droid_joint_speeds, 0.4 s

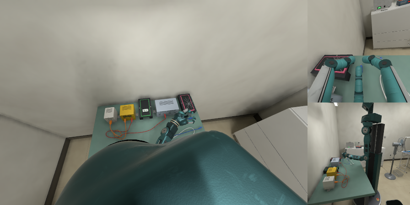R joints 66 -9 97 46 14 93, 173 -458 106, -21 -90 -38, -62 43 -66, 22, tips 0 -19 152, 16 10 152, -17 10 152. Torso joints 721. Base. Head -38 57. Camera 85 -43 783, 43 -33 -84, -61 -79 0

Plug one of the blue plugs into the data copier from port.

[-0.11, 0.00, -0.26, 0.18, 0.54, 0.91, 0.85, 0.000, 0.000, 0.000, 0.000, 0.000, 0.000, 0.000, 0.000, 0.000, 0.000, 0.000, 0.000, 0.000, 0.00, 0.00]
